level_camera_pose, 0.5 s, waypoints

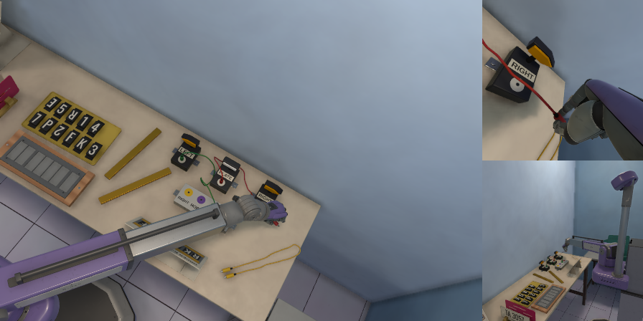R 331 1396 421, 23 93 -30, 79 0 61, 0, tips 15 40 122, 15 65 123, 7 33 70, -8 28 64, -17 31 56. Camera 1504, 14 90 42, 99 -15 0
R583849355523593470579500561000t500500500i500500500m500500500r500500500l500500500

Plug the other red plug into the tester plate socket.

R577838355502599489579506561001t499511495i501491498r500501499l500500501
